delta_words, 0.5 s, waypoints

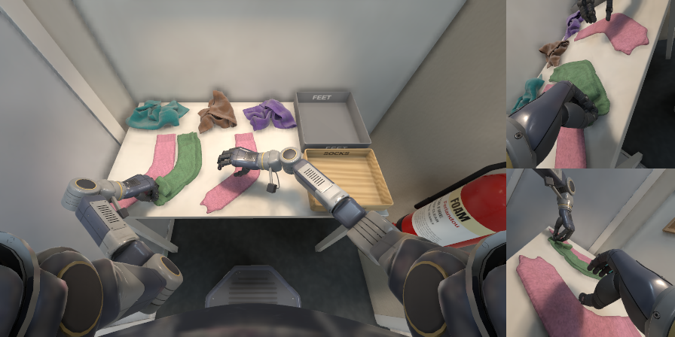R -89 643 392, -56 82 11, -80 -57 17, 50, tips 15 14 125, 21 79 126, 4 79 125, -13 80 122, -27 82 110. L -360 690 305, 1 100 1, -62 1 -79, 0, tips 15 -41 125, 21 -48 125, 3 -50 126, -13 -47 121, -28 -49 109. Base. Head 0 58. Camera 1508, 0 85 53, 100 0 0

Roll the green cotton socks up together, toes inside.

R right 0 close 1t500500500m500500500l500500500 L right 7 up 24 away 8 tipnear 8 tipleft 7t501486495i499506498m501505498r500500500l500500500 B500500500
